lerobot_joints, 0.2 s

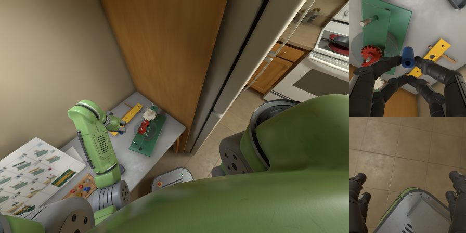R joints 0 -13 -13 19 133 26 83, -172 -260 566, -40 -25 -88, -64 76 8, 126, tips 18 -74 147, 18 74 147, -18 74 147, -18 -74 147. L joints -1 -33 72 88 123 150 10, 446 167 1077, 22 -9 -97, 38 92 0, 14, tips 18 15 146, 18 -15 146, -18 -6 147, -18 5 147. Torso joints 831. Base. Head -20 60. Camera 93 -23 1661, 47 -17 -87, -34 -94 0
{"right_j1.pos": 0.0, "right_j2.pos": -13.3, "right_j3.pos": -12.6, "right_j4.pos": 19.3, "right_j5.pos": 133.4, "right_j6.pos": 26.4, "right_j7.pos": 82.6, "right_grip.pos": 100, "right_thumb_x.pos": 18.4, "right_thumb_y.pos": -73.9, "right_thumb_z.pos": 146.7, "right_index_x.pos": 18.4, "right_index_y.pos": 73.7, "right_index_z.pos": 146.7, "right_middle_x.pos": -18.4, "right_middle_y.pos": 73.7, "right_middle_z.pos": 146.7, "right_ring_x.pos": -18.4, "right_ring_y.pos": -73.7, "right_ring_z.pos": 146.7, "left_j1.pos": -1.3, "left_j2.pos": -32.6, "left_j3.pos": 71.7, "left_j4.pos": 87.6, "left_j5.pos": 123.4, "left_j6.pos": 150.2, "left_j7.pos": 9.8, "left_grip.pos": 11, "left_thumb_x.pos": 18.1, "left_thumb_y.pos": 14.5, "left_thumb_z.pos": 145.6, "left_index_x.pos": 18.4, "left_index_y.pos": -15.4, "left_index_z.pos": 146.0, "left_middle_x.pos": -18.4, "left_middle_y.pos": -5.7, "left_middle_z.pos": 146.6, "left_ring_x.pos": -18.4, "left_ring_y.pos": 4.9, "left_ring_z.pos": 146.6, "t1.pos": 830.6, "forward.pos": 0.0, "left.pos": 0.0, "turn_left.pos": 0.0, "pan.pos": -20.0, "tilt.pos": 60.1}

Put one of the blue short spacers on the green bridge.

{"right_j1.pos": 0.0, "right_j2.pos": -13.3, "right_j3.pos": -12.7, "right_j4.pos": 19.3, "right_j5.pos": 133.5, "right_j6.pos": 26.4, "right_j7.pos": 82.6, "right_grip.pos": 100, "right_thumb_x.pos": 18.4, "right_thumb_y.pos": -73.8, "right_thumb_z.pos": 146.7, "right_index_x.pos": 18.4, "right_index_y.pos": 73.6, "right_index_z.pos": 146.7, "right_middle_x.pos": -18.4, "right_middle_y.pos": 73.6, "right_middle_z.pos": 146.7, "right_ring_x.pos": -18.4, "right_ring_y.pos": -73.6, "right_ring_z.pos": 146.7, "left_j1.pos": -8.9, "left_j2.pos": -42.2, "left_j3.pos": 77.0, "left_j4.pos": 91.6, "left_j5.pos": 123.2, "left_j6.pos": 148.9, "left_j7.pos": 17.1, "left_grip.pos": 0, "left_thumb_x.pos": 18.1, "left_thumb_y.pos": 5.5, "left_thumb_z.pos": 141.7, "left_index_x.pos": 18.4, "left_index_y.pos": -0.6, "left_index_z.pos": 139.9, "left_middle_x.pos": -18.4, "left_middle_y.pos": 11.4, "left_middle_z.pos": 137.9, "left_ring_x.pos": -18.4, "left_ring_y.pos": -12.8, "left_ring_z.pos": 137.7, "t1.pos": 830.6, "forward.pos": 0.0, "left.pos": -0.2, "turn_left.pos": 0.0, "pan.pos": -19.9, "tilt.pos": 60.0}
